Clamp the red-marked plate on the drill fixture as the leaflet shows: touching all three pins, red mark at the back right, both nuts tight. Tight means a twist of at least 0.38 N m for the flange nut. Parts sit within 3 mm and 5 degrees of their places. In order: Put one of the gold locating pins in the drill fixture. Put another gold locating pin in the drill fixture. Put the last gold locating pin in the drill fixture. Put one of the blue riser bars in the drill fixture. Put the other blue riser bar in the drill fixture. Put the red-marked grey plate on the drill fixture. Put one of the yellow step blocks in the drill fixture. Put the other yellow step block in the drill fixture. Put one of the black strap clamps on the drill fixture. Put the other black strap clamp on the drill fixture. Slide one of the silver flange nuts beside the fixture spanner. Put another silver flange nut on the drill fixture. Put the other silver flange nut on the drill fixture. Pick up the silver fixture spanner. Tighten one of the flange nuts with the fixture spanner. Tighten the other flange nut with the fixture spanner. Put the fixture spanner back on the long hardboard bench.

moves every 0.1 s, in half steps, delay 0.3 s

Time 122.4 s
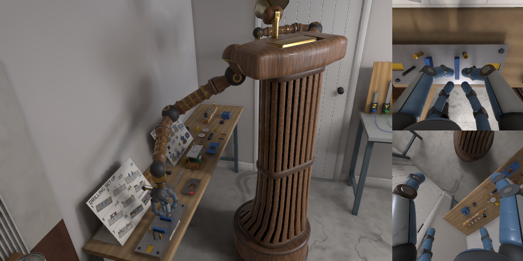C527 R607667814501600500406501533196t500390679i609500679m500609679r391500679e711599814 L433778554502600499456502590034t500527679i527500678m500473679r473500678e445676652

Lt500563505i596500492m500447506r404500492
Lt500565498i594500477m500432497r406500478
Lt500541496i561500475r439500476
Lt500523493m500469492r473500484
Lt500510496i515500489r486500489
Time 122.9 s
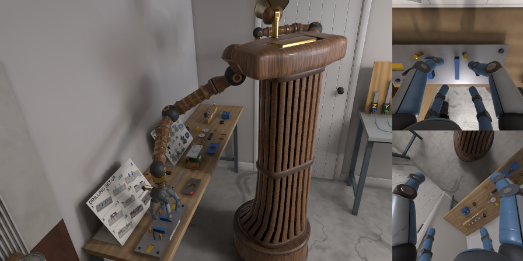C527 R607667814501600500406501533196t500390679i609500679m500609679r391500679e711599814 L433778554502600499456502590100t500561686i578500688m500442687r422500687e445676652

Lt500507497
Lt500503499r494500495
hold
L504498503t500493500m500503500
L515498524501492502500t500486500m500509500
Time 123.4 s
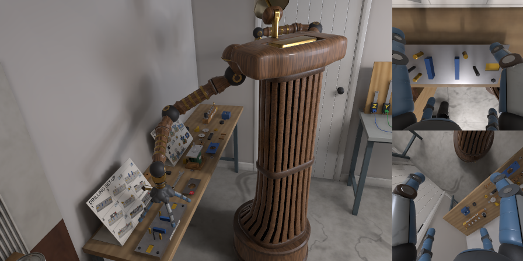C527 R607667814501600500406501533196t500390679i609500679m500609679r391500679e711599814 L433778554502600499456502590195t500609679i645500659m500391679r356500659e445676652

L526496550501484502500m500513500
L535494572500478500500t500491500m500512500e490492577
L542492586500474500500t500495500m500512500e491488588
L544492590500474500500t500496500m500512500e496490588
L543494588502474499500t500495500m500512500e499486586
